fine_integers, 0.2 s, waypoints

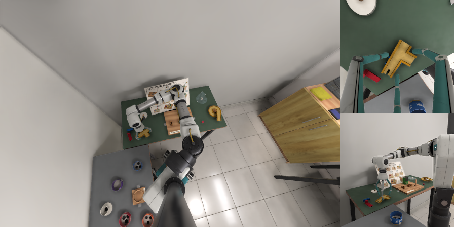R 436 -105 35, 0 0 -100, -98 20 0, 88, tips 0 -36 200, 50 29 199, -50 29 200. Base. Head -48 64. Camera 55 -53 1048, 29 -32 -90, -74 -67 0
43596,-10544,3510,-19875,24291,-57,8804,0,-3572,19977,4982,2874,19935,-5027,2899,19972,0,0,0,-8385,11179

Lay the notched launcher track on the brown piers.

43618,-10572,1897,-19988,24270,-57,8835,0,-3550,19974,5009,2902,19935,-5054,2927,19972,-7,-1,0,-8361,11175
